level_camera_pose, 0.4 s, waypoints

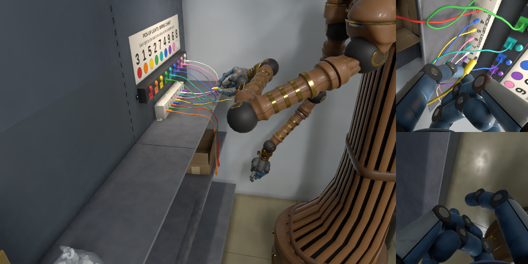R 322 1260 1603, -29 95 9, 68 27 -68, 0, tips 0 27 136, 20 1 179, 0 -25 92, -20 0 178. L 86 527 1417, -76 47 46, -64 -38 -67, 0, tips 0 -28 137, 10 0 178, 0 24 92, -11 0 178. Base. Camera 1641, -2 48 88, 100 5 0
R580815651471595509568527432000t500500500i500500500m500500500r500500500 L521632604424547546436462433000t500500500i500500500m500500500r500500500 B500500500

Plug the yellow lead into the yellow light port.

Rt500507486m500501512r499500501 L518622603426551544433442454000t500494488i486501491m500499512r515499491
